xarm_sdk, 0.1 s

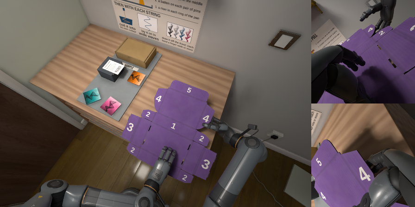R 701 -187 969, 2 100 -6, 67 -6 -74, 80, tips 16 -2 123, 28 94 125, 6 95 125, -17 95 121. L 482 -79 873, 56 -6 -83, -82 8 -56, 90, tips 17 7 123, 28 -100 125, 6 -100 125, -17 -100 121. Base. Camera 403 -69 1636, 41 19 -89, 36 -93 -3
right.set_servo_cartesian([701.2, -187.4, 969.2, -94.8, -41.9, 2.1])
right.set_gripper_position(708)
right.move_thumb(16.4, -1.9, 123.4)
right.move_index(27.9, 94.3, 125.1)
right.move_middle(5.6, 94.8, 124.6)
right.move_ring(-16.9, 94.9, 121.2)
left.set_servo_cartesian([481.6, -78.7, 873.5, -145.7, 0.0, -95.7])
left.set_gripper_position(800)
left.move_thumb(17.1, 6.6, 123.0)
left.move_index(28.5, -100.1, 124.8)
left.move_middle(5.6, -100.3, 124.6)
left.move_ring(-17.4, -100.2, 121.0)
base.move(0.0, 0.0, 0.0)

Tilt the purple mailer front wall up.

right.set_servo_cartesian([702.2, -178.2, 968.9, -94.8, -41.9, 2.0])
right.move_thumb(16.5, -1.9, 123.4)
right.move_index(27.7, 93.7, 125.0)
right.move_middle(5.6, 95.0, 124.6)
right.move_ring(-16.7, 94.5, 121.2)
left.set_servo_cartesian([482.9, -79.1, 873.8, -149.8, -0.1, -95.7])
left.move_thumb(17.1, 6.5, 122.8)
left.move_index(28.7, -100.0, 124.8)
left.move_ring(-17.7, -100.3, 121.0)
